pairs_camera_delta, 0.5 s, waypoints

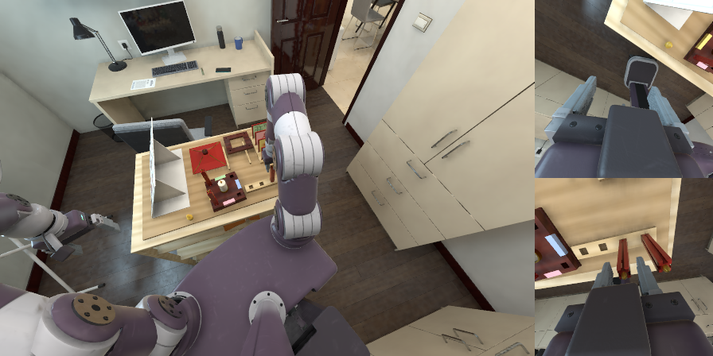R 27 -52 893, 0 51 86, 95 -26 15, 44. L -506 179 528, 0 50 87, 79 -53 31, 94. Base. Head -38 60. Camera 912, 0 -50 -87

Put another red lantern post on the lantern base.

R: position x=+0 y=+1 z=+1 rotation rx=+0.1 ry=+0.3 rz=+0.4 grip=-35 | L: position x=+0 y=+0 z=+0 | base forward=+0 left=+0 turn_left=+0.0 | head pan=+0.1 tilt=+0.0
